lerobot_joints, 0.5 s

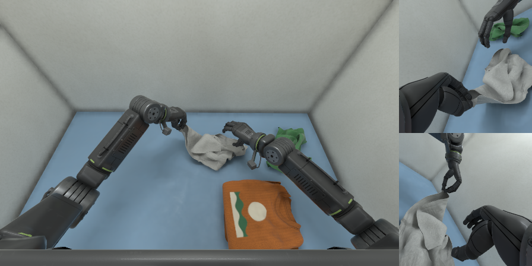R joints 10 40 -34 106 47 -25 -10, 507 -118 932, 37 31 -88, 67 57 48, 50, tips 13 8 105, 17 70 105, 3 71 105, -11 71 103, -23 72 92. L joints 30 22 -34 94 41 -68 -9, 546 76 946, 2 -3 -100, -72 70 -4, 0, tips 14 -35 103, 18 -47 105, 4 -47 104, -11 -42 102, -23 -44 92. Torso joints 839. Base. Head 0 54. Camera 126 -1 1499, 58 0 -82, 0 -100 0
{"right_j1.pos": 10.0, "right_j2.pos": 39.5, "right_j3.pos": -33.6, "right_j4.pos": 106.1, "right_j5.pos": 47.1, "right_j6.pos": -25.4, "right_j7.pos": -10.0, "right_grip.pos": 62, "right_thumb_x.pos": 12.6, "right_thumb_y.pos": 7.7, "right_thumb_z.pos": 104.7, "right_index_x.pos": 17.4, "right_index_y.pos": 70.4, "right_index_z.pos": 105.1, "right_middle_x.pos": 3.4, "right_middle_y.pos": 70.8, "right_middle_z.pos": 105.0, "right_ring_x.pos": -10.7, "right_ring_y.pos": 70.9, "right_ring_z.pos": 102.5, "right_little_x.pos": -23.1, "right_little_y.pos": 72.5, "right_little_z.pos": 91.8, "left_j1.pos": 29.7, "left_j2.pos": 21.6, "left_j3.pos": -34.2, "left_j4.pos": 94.5, "left_j5.pos": 40.9, "left_j6.pos": -68.2, "left_j7.pos": -9.3, "left_grip.pos": 0, "left_thumb_x.pos": 13.5, "left_thumb_y.pos": -34.6, "left_thumb_z.pos": 103.3, "left_index_x.pos": 18.1, "left_index_y.pos": -47.0, "left_index_z.pos": 105.1, "left_middle_x.pos": 3.9, "left_middle_y.pos": -46.8, "left_middle_z.pos": 104.3, "left_ring_x.pos": -11.0, "left_ring_y.pos": -42.1, "left_ring_z.pos": 102.3, "left_little_x.pos": -23.1, "left_little_y.pos": -44.1, "left_little_z.pos": 92.2, "t1.pos": 838.7, "forward.pos": 0.0, "left.pos": 0.0, "turn_left.pos": 0.0, "pan.pos": 0.0, "tilt.pos": 54.5}

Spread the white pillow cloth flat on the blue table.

{"right_j1.pos": 7.7, "right_j2.pos": 44.8, "right_j3.pos": -33.3, "right_j4.pos": 110.5, "right_j5.pos": 51.2, "right_j6.pos": -20.9, "right_j7.pos": -11.1, "right_grip.pos": 63, "right_thumb_x.pos": 12.6, "right_thumb_y.pos": 7.1, "right_thumb_z.pos": 104.3, "right_index_x.pos": 17.4, "right_index_y.pos": 70.5, "right_index_z.pos": 105.0, "right_middle_x.pos": 3.4, "right_middle_y.pos": 70.6, "right_middle_z.pos": 104.8, "right_ring_x.pos": -10.6, "right_ring_y.pos": 71.0, "right_ring_z.pos": 102.5, "right_little_x.pos": -23.8, "right_little_y.pos": 72.3, "right_little_z.pos": 91.5, "left_j1.pos": 26.1, "left_j2.pos": 27.4, "left_j3.pos": -27.5, "left_j4.pos": 105.7, "left_j5.pos": 43.2, "left_j6.pos": -67.3, "left_j7.pos": -5.7, "left_grip.pos": 0, "left_thumb_x.pos": 14.3, "left_thumb_y.pos": -45.0, "left_thumb_z.pos": 99.1, "left_index_x.pos": 17.1, "left_index_y.pos": -39.6, "left_index_z.pos": 102.3, "left_middle_x.pos": 4.0, "left_middle_y.pos": -44.3, "left_middle_z.pos": 103.1, "left_ring_x.pos": -11.0, "left_ring_y.pos": -42.5, "left_ring_z.pos": 102.3, "left_little_x.pos": -23.0, "left_little_y.pos": -44.1, "left_little_z.pos": 92.2, "t1.pos": 838.7, "forward.pos": -0.2, "left.pos": 0.1, "turn_left.pos": 0.0, "pan.pos": 0.0, "tilt.pos": 54.5}
